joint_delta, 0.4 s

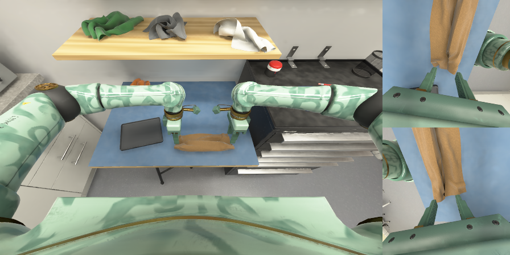R joints 81 40 -100 103 115 -96 2, 394 -178 881, -22 0 -98, 98 1 -22, 45. L joints 79 22 -96 95 115 -99 14, 392 62 881, -22 0 -98, -98 1 22, 46. Torso joints 359. Base. Head 0 58. Camera 128 0 1381, 53 0 -85, 0 -100 0

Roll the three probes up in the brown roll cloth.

R489546490639323541605500 L504527473633344530616500 B500500500
